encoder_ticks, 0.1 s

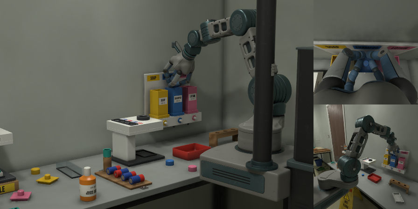R joints 66 -54 20 90 -4 28 130, 699 -250 276, 67 -7 -74, -57 -68 -45, 20, tips 0 -14 157, 14 0 157, 0 25 156, -23 0 157. Torso joints 565. Base. Camera -803 1274 528, 71 -68 -16, -69 -72 -1
2799,1434,2275,3068,1999,2368,3527,20,0,-14,157,14,0,157,0,25,156,-23,0,157,565,0,0,2048

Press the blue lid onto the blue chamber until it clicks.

2799,1435,2275,3068,1997,2369,3528,47,0,-36,157,37,0,158,0,32,157,-32,0,158,565,0,0,2048
